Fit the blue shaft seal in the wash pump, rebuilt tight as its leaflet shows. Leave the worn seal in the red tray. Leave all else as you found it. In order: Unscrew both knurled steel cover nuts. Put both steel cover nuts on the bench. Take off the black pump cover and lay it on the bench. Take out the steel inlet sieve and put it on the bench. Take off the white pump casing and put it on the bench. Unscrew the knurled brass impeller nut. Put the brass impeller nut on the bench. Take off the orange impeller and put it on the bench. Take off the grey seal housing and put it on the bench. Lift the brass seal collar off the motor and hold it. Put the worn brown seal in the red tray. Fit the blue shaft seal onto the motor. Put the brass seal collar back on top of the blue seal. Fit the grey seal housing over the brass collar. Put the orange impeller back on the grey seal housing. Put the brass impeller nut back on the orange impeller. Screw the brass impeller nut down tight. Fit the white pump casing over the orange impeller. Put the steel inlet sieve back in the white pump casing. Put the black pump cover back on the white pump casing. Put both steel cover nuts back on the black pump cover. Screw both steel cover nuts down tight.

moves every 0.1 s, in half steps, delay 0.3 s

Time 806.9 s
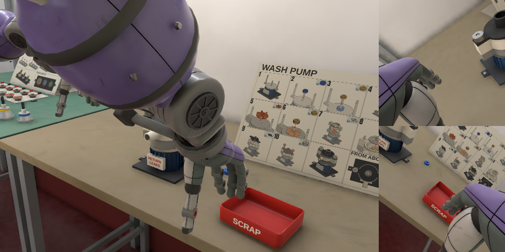C519 R507572357500600500553500585096t515488623i521606624m504606625r487607622e456479292 L428563455500600500448500415096t515512623i521394624m504394625r487393622e346529462

hold
R500496500e500492504 L500494500
R500484500e499476511 L500482500e505512498
R500468500e497458514 L500468500e510514494
R500456500501500498500e495448513 L500458500501500498500e509502491
R500446500e491442511 L500444500e509486489
R500446500e493444508 L499444497e509480489
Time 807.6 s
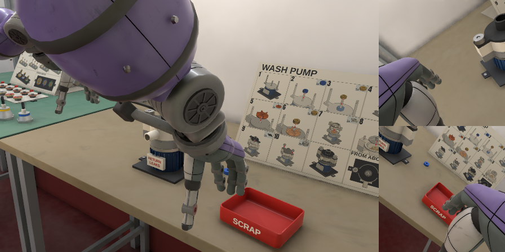C519 R507568357500600500553500585096t515488623i521606624m504606625r487607622e456474293 L428559454500600500448500415096t515512623i521394624m504394625r487393622e347530461

R500454500502500501500e499450506 L500452500502500501500e507476488
R500458500e502452505 L500458500e502474488
R500456500e503450504 L500458500e501470487
R500456500501500498500e503448502 L500454500e499468486
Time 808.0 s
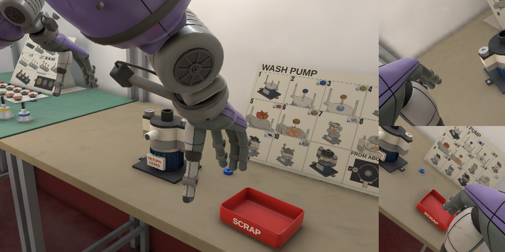C519 R507557357501600501553499585096t515488623i521606624m504606625r487607622e454463295 L428548454501600501448501415096t515512623i521394624m504394625r487393622e349526459

R500454500e503448504 L500452500501500498500e498466483
R500458500e503450502 L500458500e496468482
R500460500e505452503 L498462499e497468480
R500460500e505452503 L501460498e498468476
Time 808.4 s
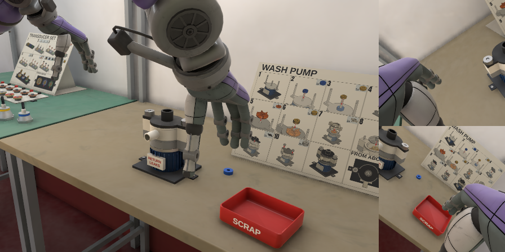C519 R507547357501600502553498585096t515488623i521606624m504606625r487607622e455452296 L428538455501600501448502415096t515512623i521394624m504394625r487393622e349519456

R500462500e506452506 L500464500e499474472
R500470500497500501500e510456508 L500472500499500502500e497480469
R500484500e515466511 Le497490469
R500498500497500501500 L502504501497500501500e501508478
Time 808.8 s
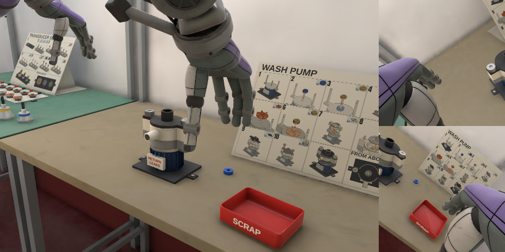C519 R507539357501600502553498585096t515488623i521606624m504606625r487607622e456442297 L428529454501600502448502415096t515512623i521394624m504394625r487393622e348513451

R500506500 L501512503e503516490
hold
hold
hold
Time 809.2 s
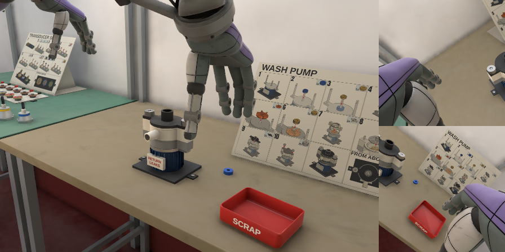C519 R507538357500600500553500585096t515488623i521606624m504606625r487607622e459438299 L428530455500600499448499415096t515512623i521394624m504394625r487393622e348513446

hold
B505496499
B513490496
B522483494
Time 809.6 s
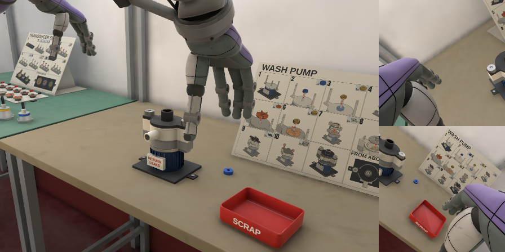C519 R507538357500600500553500585096t515488623i521606624m504606625r487607622e458438299 L428529455500600500448500415096t515512623i521394624m504394625r487393622e348513446

L510502503499500502500 B529476492
B535471490
B540467488
B542466488
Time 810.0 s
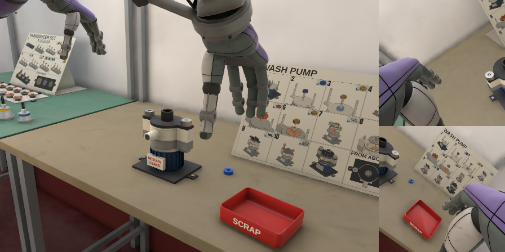C519 R517537358501600500554500584096t515488623i521606624m504606625r487607622e467438301 L439529457500600500446500416096t515512623i521394624m504394625r487393622e359513450

B543466488
B541468489
L498498499 B537470490
B532474491
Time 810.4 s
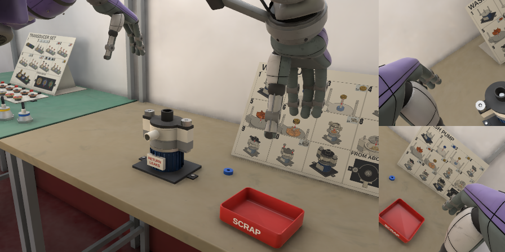C519 R539538360500600500557500582096t515488623i521606624m504606625r487607622e487438304 L466529462500600500443500418096t515512623i521394624m504394625r487393622e385513458

B524480493
R496496500500500500500 B515487495
R494496499 B506495498
hold
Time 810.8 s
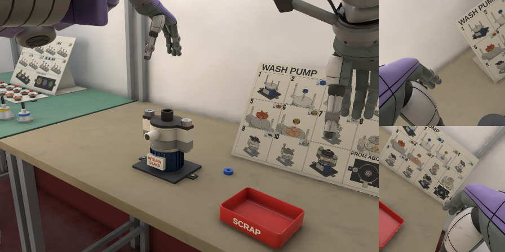C519 R557538361500600500559500581096t515488623i521606624m504606625r487607622e503438307 L486529465500600500441500419096t515512623i521394624m504394625r487393622e405513463

hold
hold
hold
hold
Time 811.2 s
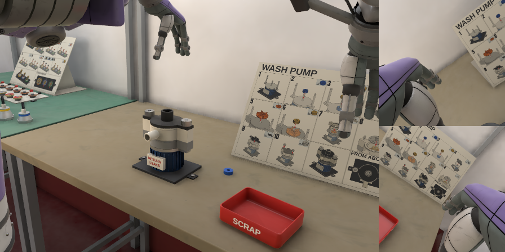C519 R557537361500600500559500580096t515488623i521606624m504606625r487607622e505437307 L487529465500600500441500419096t515512623i521394624m504394625r487393622e407513463

hold
hold
R500500500
R503502499503502499500
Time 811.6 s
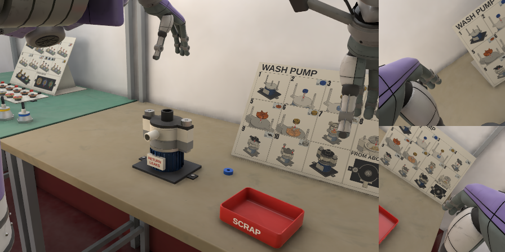C519 R558537361500600500559500580096t515488623i521606624m504606625r487607622e505437307 L488529465500600500441500419096t515512623i521394624m504394625r487393622e407513463

R508502498505504498500
R513502498511508497500
R516506495516512495500
R520512497519516495500
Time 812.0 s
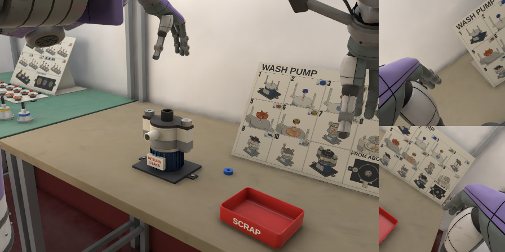C519 R559538361501600503561497579096t515488623i521606624m504606625r487607622e505439306 L488529465500600500441500419096t515512623i521394624m504394625r487393622e407513463

R521516500521518496500
R519524506523522497500
R515532515523522499500e518586439
R506540526522520501500e523598446
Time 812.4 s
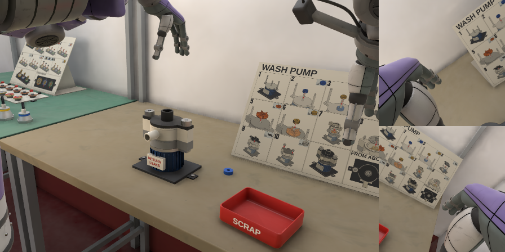C519 R563540361505599515568486572096t515488623i521606624m504606625r487607622e507447296 L488529465500600500441500419096t515512623i521394624m504394625r487393622e407513463

R497548542519516504500e530608459
R487550559515512506500e534610476
R475552578511508513500e540614497
R460546597507502513500e546610521
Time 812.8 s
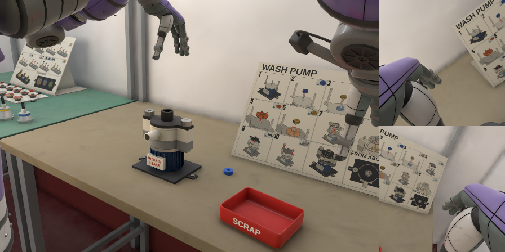C519 R565548367507595530578476558096t515488623i521606624m504606625r487607622e512467285 L488528465500600500441500419096t515512623i521394624m504394625r487393622e407513463

R442538612502494513500e549606539
R428526620498484512500e551590561
R419510620493478508500e549568576
R410508612488474505500
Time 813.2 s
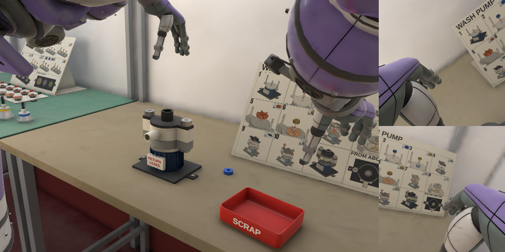C519 R556558387498594534581481555096t515488623i521606624m504606625r487607622e521490288 L488529465500600500441500419096t515512623i521394624m504394625r487393622e407513463

R409484610487468499500
R404484593483464497500e536522600 L500500500
R411476577482464492500e530500599
R420474561482466488500e523488591
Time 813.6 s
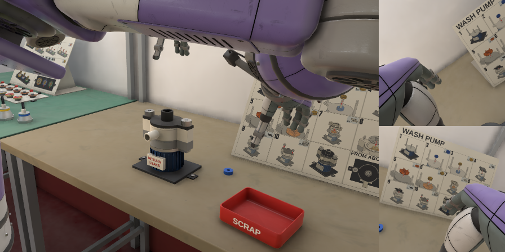C519 R537559411489596525570489571096t515488623i521606624m504606625r487607622e531503306 L488528465500600500441500419096t515512623i521394624m504394625r487393622e407513463

R429476545482470488500e516484582
R442478534484474487500e509482569
R455480523486478488500e507480557
R466484515488482489500e503482543
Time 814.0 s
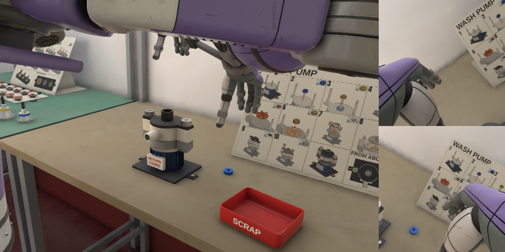C519 R519554424493599508548496588096t515488623i521606624m504606625r487607622e536502325 L488529465500600500441500419096t515512623i521394624m504394625r487393622e407513463

R477492508490488492500e502488529
R490492506497494496500e499490513
R497500501498498499500
R500498500
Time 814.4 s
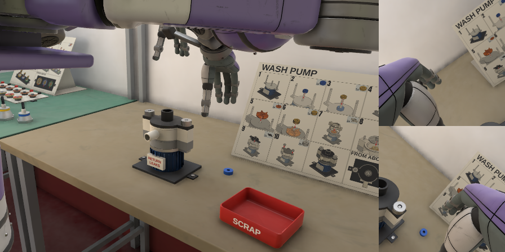C519 R512551427500600500537500593096t515488623i521606624m504606625r487607622e537498335 L488529465500600500441500419096t515512623i521394624m504394625r487393622e407513463

hold
hold
Le498494503
Le489468512
Le480444519
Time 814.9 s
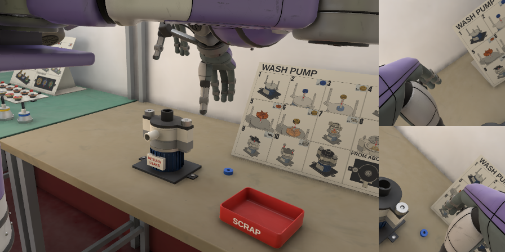C519 R512551427500600500537500593096t515488623i521606624m504606625r487607622e537498336 L488529465500600500441500419096t515512623i521394624m504394625r487393622e407513463

Le479432518
Le479430513
Le481428510
Le484428505
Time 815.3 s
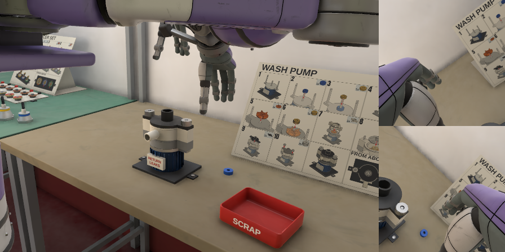C519 R512551427500600500537500593096t515488623i521606624m504606625r487607622e537498336 L488529465500600500441500419096t515512623i521394624m504394625r487393622e404503466

Le488428500
Le490430497
Le495456497
hold
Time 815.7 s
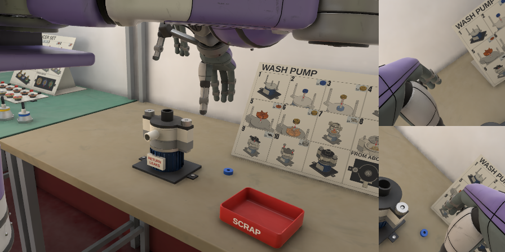C519 R512551427500600500537500593096t515488623i521606624m504606625r487607622e537498336 L488529465500600500441500419096t515512623i521394624m504394625r487393622e401488467

hold
hold
hold
hold
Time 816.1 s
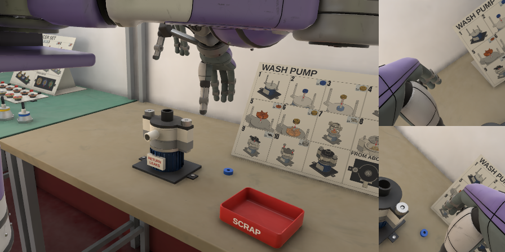C519 R512551427500600500537500593096t515488623i521606624m504606625r487607622e537498336 L488529465500600500441500419096t515512623i521394624m504394625r487393622e400482467

Li501500500r500511501
Li502500500m501500500r500542494
Li502500500m502500500r502563467
Lr503549448
Lr502521458
Lr501502478
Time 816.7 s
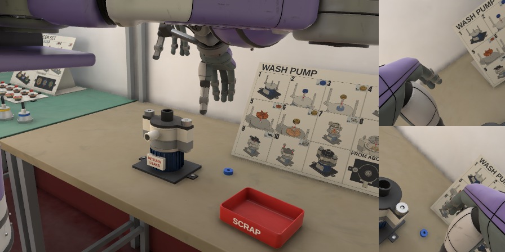C519 R512551427500600500537500593096t515488623i521606624m504606625r487607622e537498336 L488529465500600500441500419096t515512623i523395624m505394625r488440612e400482467

hold
hold
Lr500500499
Ri501500500r500489501
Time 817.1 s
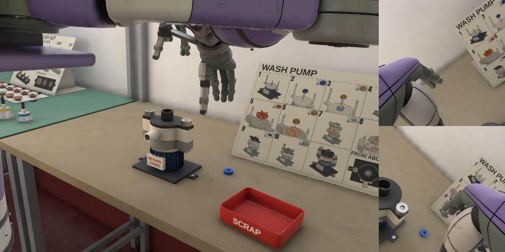C519 R512551427500600500537500593096t515488623i521606624m504606625r487607622e537498336 L488529465500600500441500419096t515512623i523394624m506394625r490460567e400482467

Ri502500500m501500500r500458494
Ri502500500m502500500r502437467
Rm502500500r503452448
Rr502481459
Rr501497481
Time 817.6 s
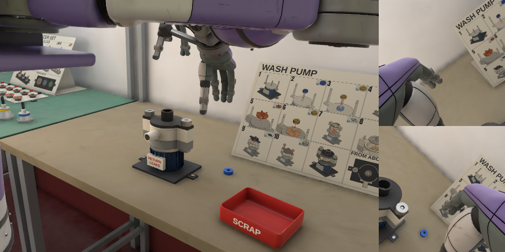C519 R512551427500600500537500593096t515488623i523605624m505606625r488560612e537498336 L488529465500600500441500419096t515512623i523394624m506394625r490460566e400482467

Rr500499493
Ri500498501r500500495 Li500502501
Rt500506501i500491501m500494500 L494500499500510500500t500494501i500509501m500506500
Rt500511501i500486501m500488500 L486500497500524500500t500489501i500514501m500512500
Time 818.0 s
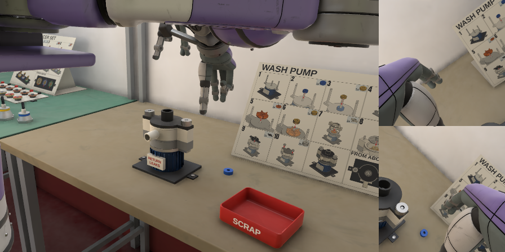C519 R512551427500600500537500593096t515488623i523606624m506606625r490540570e537498336 L488529465500600500441500419096t515512623i523394624m506394625r490460566e400482467

Rt500512501i501488500m500488500 L474504497500542500500t500489501i501512500m500512500
Rt500512500i501490500m500488500 L468508496500560500500t500488500i501510500m500512500
Rt500512500i500489500m500488500 L463514496500570500500t500488500i500511500m500512500e425518511
Rt500513500i500489500m500488500 L465522497498574499500t500488500i500511500m500512500e430522507
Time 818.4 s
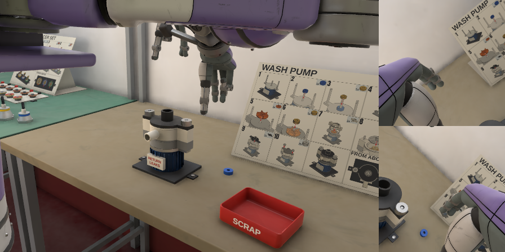C519 R512551427500600500537500593084t515496624i523593626m506597625r490540566e537498336 L486529465500600500432500427084t515504624i523407626m506403625r490460566e394484469

Rt500512500i500489500m500488500 L471530495498576499500t500488500i500511500m500512500e445528504
Rt500511500i500495500m500489500 L476534498498576499500t500489500i500505500m500511500
R497502505500504500500t500503500i500495500m500495500 L480538498500576500500t500496500i500505500m500505500
R490500513500510500500t500502500m500497500 L485538498500576500500t500498500m500503500
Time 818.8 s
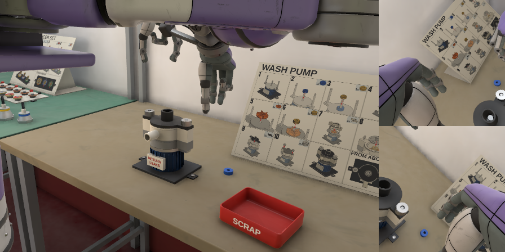C519 R512551427500600500537500593054t515512624i524580626m506582625r490540566e537498336 L479532464500600500405500470055t515489624i524420626m506418625r490460566e380489470

R480500523500520500500t500502499i500497499m500498499 L489542499500576500500t500501500i500501500
R472500535500528500500t501515497i499493498m500492498r500500498 L491542500500574500500t500491499i499505499m500506499r500499498
R466504541500532500500t500502500i500499500m500499500r500500499 L493544501500576500500t500498500i500501500m500501500r500500499
R465508542501534498500t501509499i500496500m500496499r500500498 L493544501500578500500t500493499i500503499m500503499e550530496
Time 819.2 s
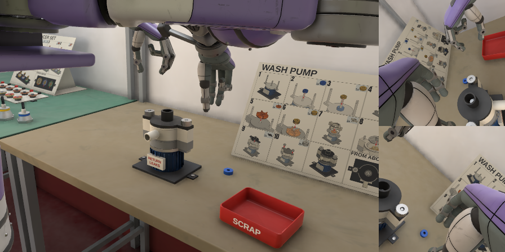C519 R511551429500600500541500591040t515518624i524573626m506574625r490540566e537498341 L475540463500600500403500525041t515482624i524427626m506426625r490460566e379497470

R467512539501534498500t499494501i500504501m500504501r500500501 L496542500500576500500t500502500i500498500m500497500r500500501e558522494
R468518537500534500500 L497540498500576500500i500498500e568520490
R473526533500534500500 L498542499500574500500e571518484
R477534529500534500500 L500540500502572501500
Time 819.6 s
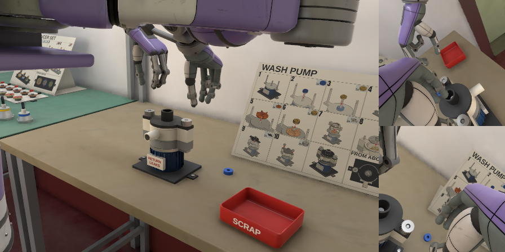C519 R504552437500600500562500579027t516527623i524569625m506569624r490540564e533501358 L473550463500600500431500573032t515476624i524430625m506430625r490460565e389504470

R485534519500528500500 L500534500502560501500
R492528510500520500500 L500526500502544501500
R496518503501512498500 L500514500502528501500
L500506500
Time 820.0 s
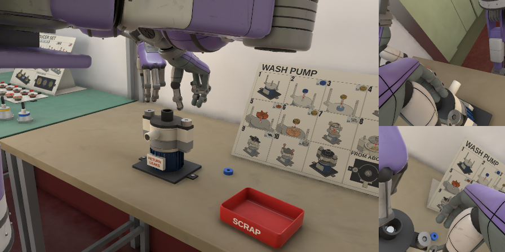C519 R498558444500600500579500561037t515521624i523573625m506573625r490540566e527505371 L473558463500600499477501597037t515479624i524427625m506427625r490460566e403507466

R501502498500500500500
hold
R500500500
R500502500 L500502500
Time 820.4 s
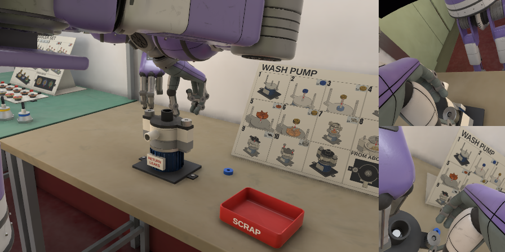C519 R498561444501600501584499555037t515521624i523573625m506573625r490540566e526507373 L473561463500600500494500600037t515479624i524427625m506427625r490460566e407508465

R499506502 L500508500
R501512503e499498502 L502512501
R501512503 L502512501
R502510501 L502510501
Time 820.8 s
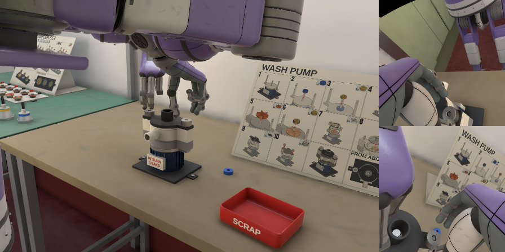C519 R498561444500600500583500555037t515521624i523573625m506573625r490540566e526507373 L473561463499600500494500600037t515479624i524427625m506427625r490460566e407508465

R500512500 L500512500
R500512500 L500512500
R500512500 L500510500
R500512500 L502510501
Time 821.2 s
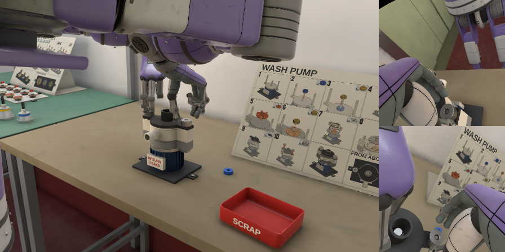C519 R498564445500600500583500555037t515521624i523573625m506573625r490540566e526508373 L473564463499600500494500600037t515479624i524427625m506427625r490460566e408509464

R500510500 L500510500
R500508500 L500510500
L499510502
L500512500
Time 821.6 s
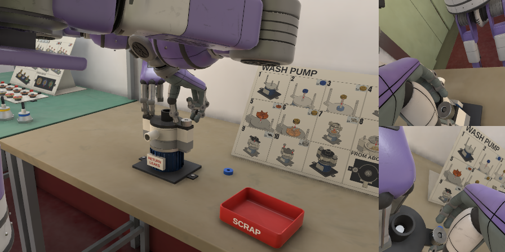C519 R498566445500600500583500555037t515521624i523573625m506573625r490540566e525509373 L473566463499600500494500600037t515479624i524427625m506427625r490460566e408510464

R500500500 L500500500
hold
Lm501500501
hold
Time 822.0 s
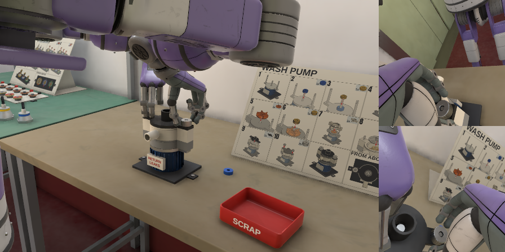C519 R498567445500600500583500555037t515521624i523573625m506573625r490540566e525509373 L473567463500600500494500600037t515479624i524427625m506427624r490460566e408511463

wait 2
Ri500499500
R500498500t500504500i500495500m500495500 L499498502t500496500i500504500m500505500
R499498502
R499498502t500504500i500495500m500495500 L499498502t500496500i500504500m500505500
Rt500503500i500495500m500495500 Lt500497500i500504500m500505500
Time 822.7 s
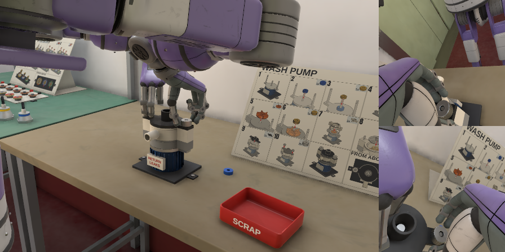C519 R498567445500600500583500555037t515521624i523572625m506573625r490540566e525509373 L473567463499600500494500600037t515479624i524427625m507427625r490460566e408511464

Rt500503500i500495500m500495500 Lt500497500i500504500m500505500
R500500500500498500500t500503500i500495500m500495500 L500500500501498498500t500497500i500504500m500502500
Rt500503501i500495500m501500500 Lt500497500i500504500m499499500
R498500499500498500500t500503501i500495500m500501500 L499500502500498500500t500497500i500504500
